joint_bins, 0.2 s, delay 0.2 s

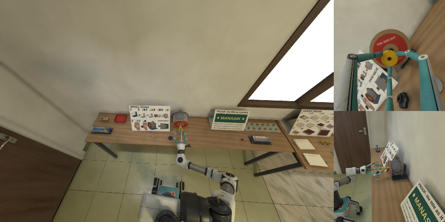R joints 33 37 -87 99 -61 -68 -68, 604 -55 897, 100 9 -3, -3 0 -100, 44, tips 0 -28 198, 24 15 199, -25 15 199. Torso joints 388. Base. Camera 66 3 1906, 60 9 -79, 14 -99 0

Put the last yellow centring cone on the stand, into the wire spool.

133 123 131 117 131 136 130 42 128 128 128 128 128 128 128 128 128 128 128 128 128
